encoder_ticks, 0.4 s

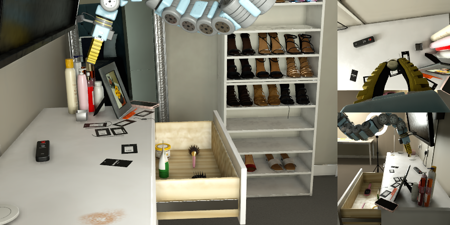R joints -13 13 30 20 57 -34 -7, 761 -119 455, 36 7 -93, 18 -98 -1, 22. Torso joints 543. Base. Camera 524 1504 708, -2 -96 -27, -100 3 -2
1895,2199,2388,2273,2691,1660,1969,22,543,0,0,2048

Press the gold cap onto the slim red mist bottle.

1911,2216,2388,2245,2657,1665,1862,3,543,0,0,2048
